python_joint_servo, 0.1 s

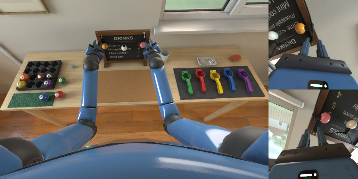R joints -10 17 90 -12 -29 -22, 745 -125 278, 98 6 -21, -17 82 -55, 28. L joints -1 16 91 -2 -29 -33, 746 205 279, 98 -1 -20, 12 82 55, 28. Torso joints 766. Camera 94 -3 851, 48 -2 -88, -4 -100 0
right.servo_j([-0.170, 0.290, 1.568, -0.212, -0.507, -0.387])
right.gripper.move(0.028)
left.servo_j([-0.021, 0.272, 1.593, -0.031, -0.500, -0.571])
left.gripper.move(0.028)
torso.move(0.766)

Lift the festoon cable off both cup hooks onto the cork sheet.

right.servo_j([-0.164, 0.345, 1.473, -0.219, -0.468, -0.384])
left.servo_j([-0.018, 0.328, 1.505, -0.006, -0.477, -0.595])
